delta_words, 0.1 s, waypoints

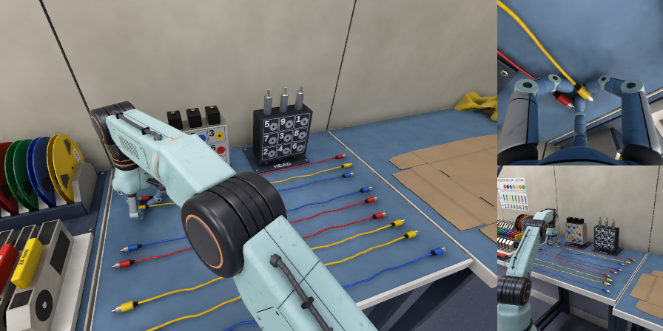R -277 488 439, -4 100 -2, -79 -5 -61, 19, tips 0 -19 133, 15 9 133, -15 8 133. Base. Head -18 38. Camera 488, 0 62 79, 100 0 0

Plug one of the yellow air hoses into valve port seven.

R left 1 down 2 near 1 tipaway 0 close 4t500501500i500500499m500500499 B500500500 E502502
